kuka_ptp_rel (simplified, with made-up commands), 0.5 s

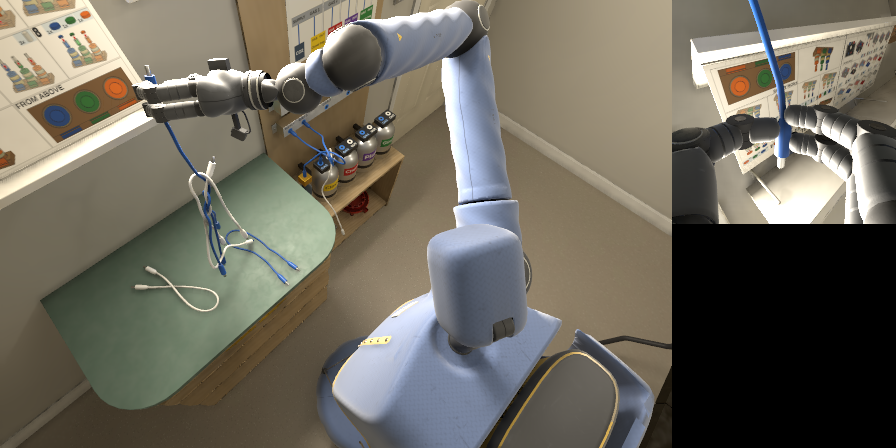R joints 121 34 -71 122 -59 -25 79, 700 120 1534, 75 64 -18, -53 74 41, 5, tips 0 -15 158, 15 9 160, -15 15 161. Torso joints 640. Base. Camera 152 232 1950, 32 -36 -88, -69 -72 5

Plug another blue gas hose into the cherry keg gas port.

PTP_REL {A1 -0.05, A2 0.03, A3 -0.01, A4 -0.03, A5 0.04, A6 0.01, A7 -0.06}
GRIP(0.0)
